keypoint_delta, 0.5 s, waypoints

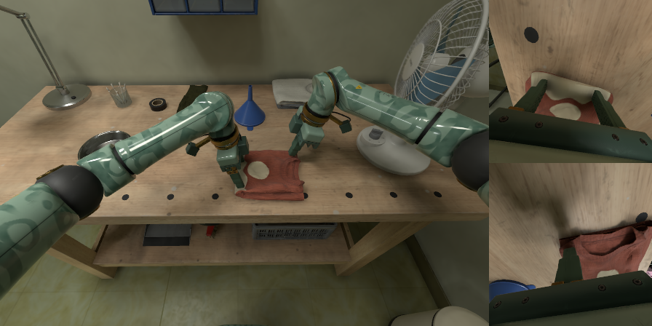R 143 461 432, -23 97 0, 0 0 -100, 0. L -13 475 368, 24 97 0, 0 0 100, 80. Base. Head 0 50. Camera 1379, 0 77 64, 100 0 0

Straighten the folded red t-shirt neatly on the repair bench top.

R485476448499500504499500495 L501499499497501497499501506 B500500500 E501498
